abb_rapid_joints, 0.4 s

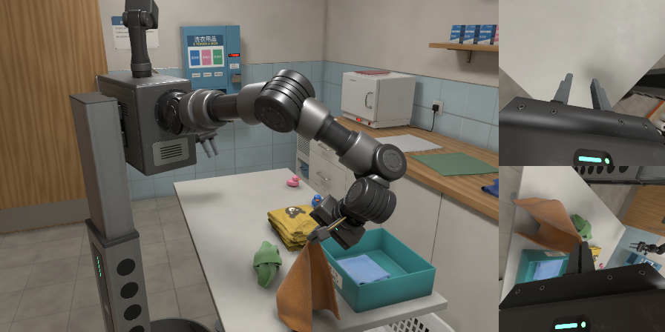R joints -6 107 -49 68 -78 75 23, 168 -663 1058, 0 70 -71, -38 66 65, 3. L joints 95 60 -114 122 -44 -1 74, 448 255 980, 13 -47 -87, -97 -26 -1, 35. Torso joints 814. Base. Camera -432 -1229 1533, 56 76 -34, 80 -60 -2
T_ROB_R: MoveAbsJ [-6.2,107.1,-49.1,68.1,-77.7,75.2,22.7], vmax, fine, tool0;
T_ROB_R: g_MoveTo 2.6;
T_ROB_L: MoveAbsJ [95.0,59.6,-114.1,122.5,-43.6,-1.1,73.7], vmax, fine, tool0;
T_ROB_L: g_MoveTo 34.9;
Set_torso [814.5];
Set_base [0.0,0.0,0.0];

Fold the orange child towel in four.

T_ROB_R: MoveAbsJ [-22.7,114.8,-47.8,63.0,-61.8,92.6,23.7], vmax, fine, tool0;
T_ROB_R: g_MoveTo 0.0;
T_ROB_L: MoveAbsJ [95.0,59.7,-114.1,122.4,-43.5,-1.0,73.6], vmax, fine, tool0;
Set_base [0.1,0.0,0.0];
